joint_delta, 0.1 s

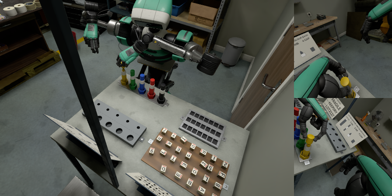R joints 137 86 -76 131 108 -88 26, 388 -242 1062, 0 0 -100, 91 42 0, 42, tips 15 18 125, 23 75 126, 6 75 125, -10 41 66, -21 40 59. L joints 124 42 -78 124 94 -63 68, 400 -57 1028, -21 -36 -91, -87 50 0, 18, tips 16 -28 124, 24 -61 125, 6 -61 125, -10 -42 56, -22 -42 51. Torso joints 137. Base. Camera 1084 399 1639, -61 -26 -75, -43 90 3

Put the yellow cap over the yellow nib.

R500501500500500500499500t500500500m500500500r500500500l500500500 L506492497498493492501485t501488497i499506498m500505498r500501500l501501501 B500500500
